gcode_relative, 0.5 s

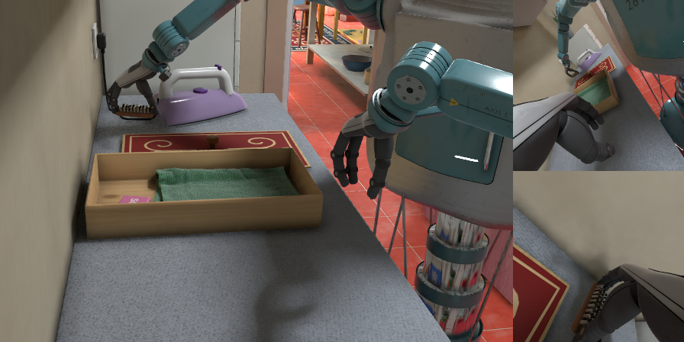R 262 -789 918, -20 -17 -97, 64 -77 1, 91, tips 15 -7 125, 21 98 126, 4 99 125. L 384 0 1022, 0 0 -100, 26 97 0, 37, tips 16 -21 124, 21 -72 125, 4 -72 125. Base. Camera 1105 478 1404, -66 -64 -40, -71 70 4

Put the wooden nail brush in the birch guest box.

T1 G91 G1 X59.0 Y84.3 Z47.5 A0.2 B-0.2 C8.3 S75.6
T2 G91 G1 X0.0 Y0.0 Z0.0 A0.0 B0.0 C0.0 S36.7
